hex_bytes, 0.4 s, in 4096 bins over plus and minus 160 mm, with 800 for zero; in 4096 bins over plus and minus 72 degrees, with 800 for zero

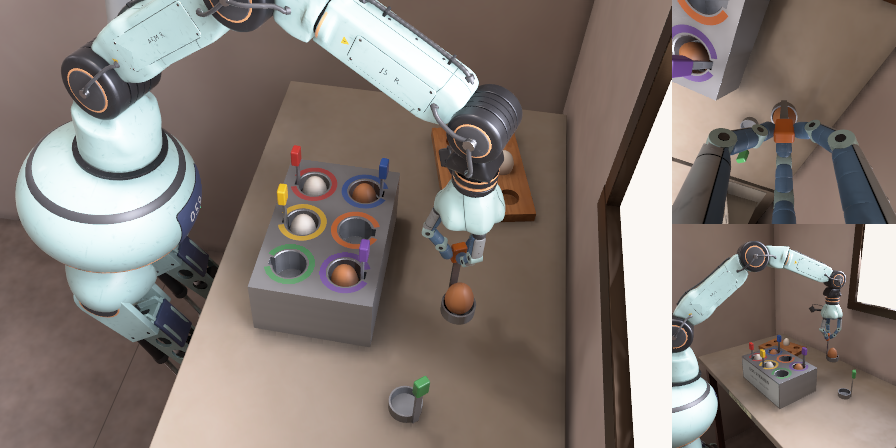R 178 866 705, 0 100 0, 97 0 -24, 11, tips 0 -18 145, 15 10 146, -4 2 145. Base. Camera 1088, 0 75 66, 100 1 0

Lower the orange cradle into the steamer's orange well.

8BE6AA71680E7F2C48FFF800800800800800800800800800800800800
